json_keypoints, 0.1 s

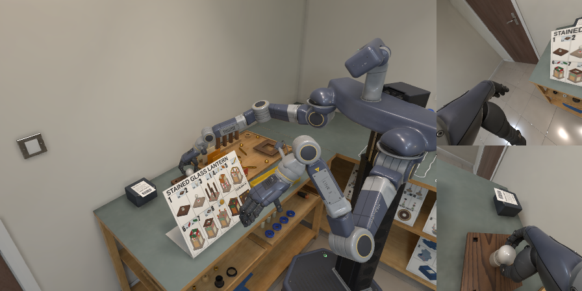R 657 -468 90, 0 0 -100, 98 -18 0, 36, tips 14 21 124, 24 73 125, 6 72 125, -10 40 63, -21 39 57. L 534 209 362, 0 0 -100, -100 0 0, 96, tips 15 12 123, 21 -106 124, 4 -106 125, -13 -107 122, -28 -104 102. Base. Camera 800 796 963, -21 -84 -49, -96 26 -4
{"right": {"points": [656.8, -467.9, 210.1, 629.1, -462.8, 90.1, 684.4, -473.0, 90.1], "thumb": [14.2, 21.5, 124.1], "index": [23.6, 73.2, 125.0], "middle": [6.3, 72.2, 124.8], "ring": [-9.7, 40.2, 63.0], "little": [-20.9, 39.4, 56.5]}, "left": {"points": [534.6, 209.4, 482.4, 476.4, 209.5, 362.5, 592.4, 209.5, 362.3], "thumb": [15.0, 12.0, 123.1], "index": [21.1, -105.7, 124.2], "middle": [4.0, -106.2, 125.3], "ring": [-12.5, -106.9, 121.6], "little": [-28.1, -104.4, 102.2]}, "base": [0.0, 0.0, 0.000]}

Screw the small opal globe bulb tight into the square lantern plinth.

{"right": {"points": [657.4, -468.0, 209.9, 638.6, -459.2, 89.9, 675.9, -476.6, 89.9], "thumb": [16.1, 32.1, 121.9], "index": [22.9, 67.4, 123.9], "middle": [6.4, 67.8, 123.7], "ring": [-9.7, 40.2, 60.7], "little": [-20.4, 40.2, 55.4]}, "left": {"points": [534.9, 209.5, 482.2, 476.7, 209.5, 362.3, 592.7, 209.5, 362.1]}}
